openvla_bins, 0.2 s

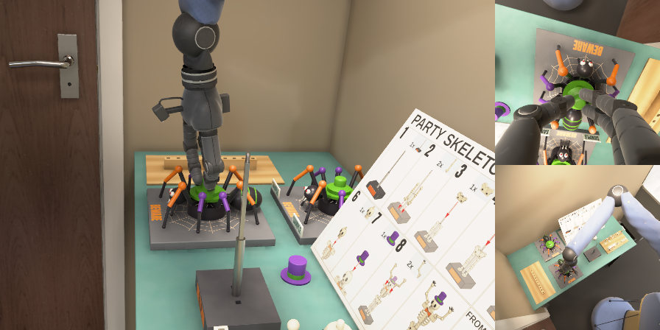R -75 21 960, 3 89 45, -35 -42 84, 9, tips 0 -16 176, 15 12 177, -15 19 177. Base. Camera 1276, 8 -92 -37

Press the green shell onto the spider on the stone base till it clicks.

128 128 128 128 128 128 0 128 128 128 128 128 128 128 128 128 128 128 128
